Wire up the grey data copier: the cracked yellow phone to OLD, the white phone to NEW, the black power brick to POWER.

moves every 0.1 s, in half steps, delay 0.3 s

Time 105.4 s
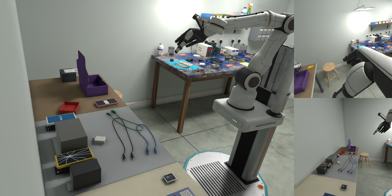C526 R552576599436574520514486598136t521485675i530648677m506649678r482650673l460647646e693528573

hold
B503499500
B512497500
B524493500
B535490500
B544487500
B552485500
B557483500
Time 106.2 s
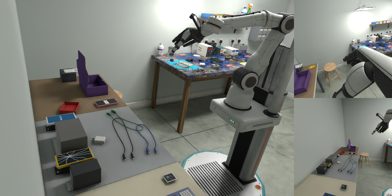C526 R545576598435574520514486598136t521485675i530648677m506649678r482650673l460647646e688528572

B560482499
B561483499
B560483500
B556484500
B550486500
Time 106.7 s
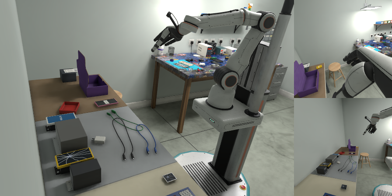C526 R513576595436574520514486598136t521485675i530648677m506649678r482650673l460647646e658528569

B540489500
B530491500
B520494500
B509497500
hold
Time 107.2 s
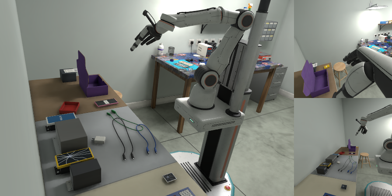C526 R483576592436574520514486598136t521484675i530648677m506649678r482650673l460647646e625528565

hold
hold
hold
hold
Ri499500500m500493500r500499500
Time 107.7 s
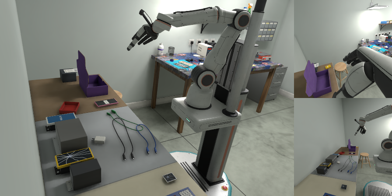C526 R482576592436574520514486598136t521484675i530648677m506649678r482650673l460647646e623528565

Ri496500500m500459494r500474501l501492504
Ri494500500m501425465r501432485l504456509
Ri493500499m503429440r503413443l509416484
Rm504460439r503442428l509421443
Rm502488464r502480442l507459436
Rl501494458
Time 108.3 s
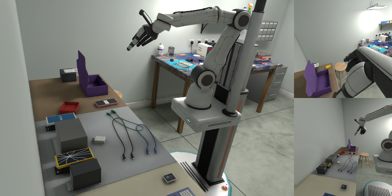C526 R481576592436574520514486598105t521484675i524647677m507574642r483577652l463595653e623528565

Rm500499496l500502490
R499500498t500502500i500499500r500500498l501502494
R497504486499494496500t500507501i500494500
R493510471499486492500t500512501i500491500
R490516452499478487500t500515501i500492499l500500499
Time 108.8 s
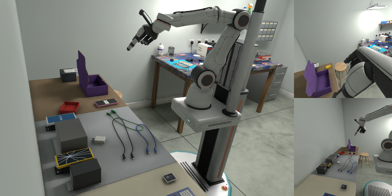C526 R481576592436574520514486598096t521484675i522643678m509562606r485557595l470555588e623528565

R487522439496472484500t500513500i500491499
R488524432495470482500t500512500i500489500
R491524426497468482500t500512500i500488500
R495524427498466484500t500512500i500488500
R497524426497466486500t500511500i500489495
